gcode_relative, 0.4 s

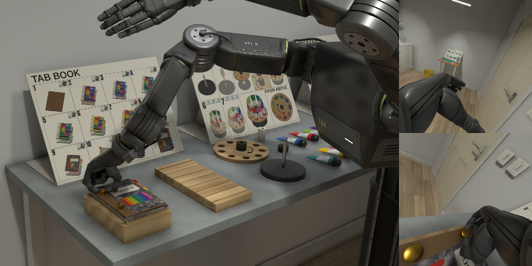R 642 -120 60, 0 0 -100, 88 -47 0, 4, tips 8 27 90, 15 50 92, 6 37 54, -8 34 50, -18 33 44. L 628 48 490, 65 -54 -53, -63 -77 0, 81, tips 13 10 103, 18 -89 104, 3 -90 105, -11 -90 102, -24 -88 86. Base. Camera 791 1031 643, -29 -89 -35, -95 30 4

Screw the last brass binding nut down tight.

T1 G91 G1 X0.7 Y0.5 Z0.1 A0.1 B0.1 C17.0 S14.4
T1 M100 (thumb) 2.8 -5.8 0.0
T1 M100 (index) -1.3 7.8 0.3
T1 M100 (middle) 0.0 0.0 4.4
T1 M100 (ring) 0.1 0.0 2.4
T1 M100 (little) -0.3 -0.1 2.4
T2 G91 G1 X-0.1 Y0.5 Z0.0
